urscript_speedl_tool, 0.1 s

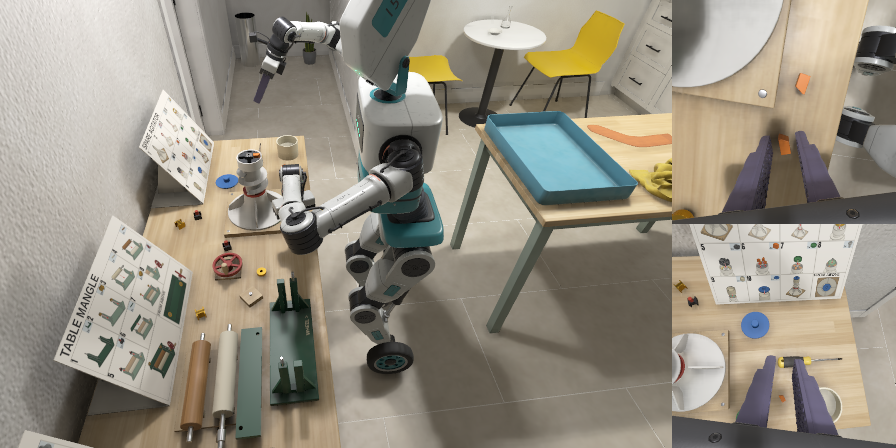R -272 681 1361, -44 90 4, 9 0 100, 21. L -127 986 965, 0 100 0, 91 0 42, 29. Base. Camera 1791, 1 69 72, 100 -1 0

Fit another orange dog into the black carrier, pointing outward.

speedl(in_tool([0.000, 0.000, 0.000, 0.00, 0.00, 0.00]), a=5) # right
rq_move(213) # right
speedl(in_tool([0.000, 0.000, 0.000, 0.00, 0.00, 0.00]), a=5) # left
rq_move(255) # left
set_base([0.000, 0.000, 0.00])
